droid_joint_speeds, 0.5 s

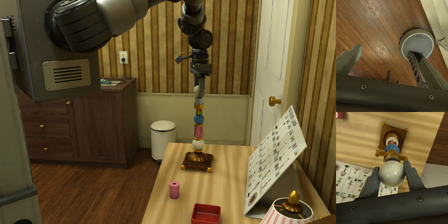R joints 113 -3 -138 79 -45 31 -162, 590 -68 1084, 0 0 -100, 38 92 0, 43. L joints 1 133 3 127 -63 35 136, 332 477 1273, 0 0 -100, 0 -100 0, 110. Torso joints 870. Base. Camera -174 -912 1364, 56 77 -31, 81 -59 -1

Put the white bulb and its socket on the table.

[0.03, 0.00, 0.00, 0.01, -0.01, 0.02, -0.03, 0.64, 0.00, 0.00, 0.00, 0.00, 0.00, 0.00, 0.00, 0.00, 0.000, 0.000, 0.000, 0.000]
